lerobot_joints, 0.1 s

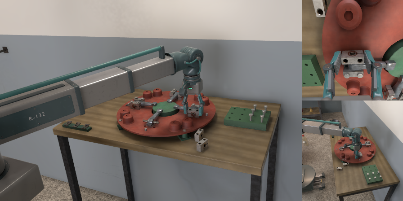R joints 29 91 163 159 0 -91 -29, 732 -383 880, 0 0 -100, 0 100 0, 50. Torso joints 597. Camera -374 -805 1468, 80 44 -41, 44 -89 -9
{"j1.pos": 29.3, "j2.pos": 91.5, "j3.pos": 163.4, "j4.pos": 159.0, "j5.pos": 0.0, "j6.pos": -91.5, "j7.pos": -29.4, "grip.pos": 52, "t1.pos": 597.4}

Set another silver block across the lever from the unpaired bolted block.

{"j1.pos": 29.3, "j2.pos": 91.5, "j3.pos": 163.4, "j4.pos": 159.0, "j5.pos": 0.0, "j6.pos": -91.5, "j7.pos": -29.4, "grip.pos": 61, "t1.pos": 597.4}
